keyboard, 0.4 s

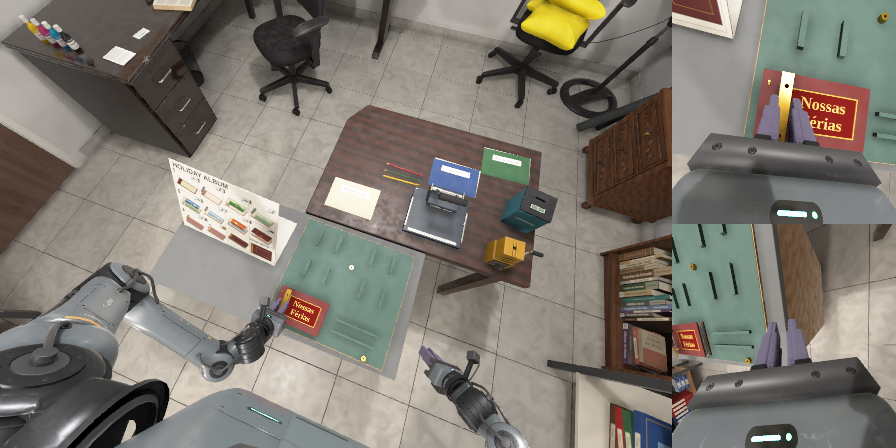R 280 876 -87, -20 86 48, 89 37 -29, 14. L -185 911 58, 22 81 55, 93 0 -37, 17. Base. Camera 979, 0 93 36, 100 0 0

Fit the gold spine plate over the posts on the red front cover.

L> a20 f4 w12 x17
